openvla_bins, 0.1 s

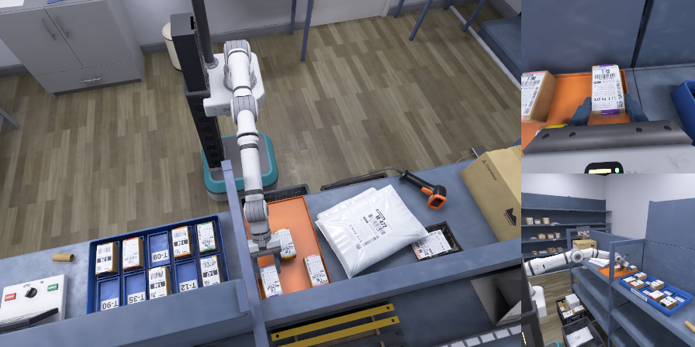R 27 335 1035, 18 96 23, -97 21 -10, 57. Base. Camera 1112, -1 -48 -88

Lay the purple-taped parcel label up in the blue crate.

128 126 125 128 128 128 121 128 128 128
